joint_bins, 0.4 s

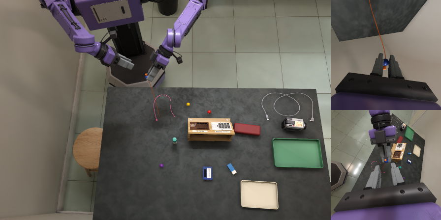R joints 152 -3 28 60 46 -76 103, 572 67 419, 20 68 -71, 83 27 49, 30. L joints -52 126 -111 95 115 53 98, 605 142 324, 49 -65 -57, 79 6 61, 18. Torso joints 661. Base. Camera 1164 179 1447, -32 0 -95, 18 98 -6

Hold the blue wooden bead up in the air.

117 116 130 108 128 126 135 83 136 127 130 129 130 119 172 29 128 128 128 128
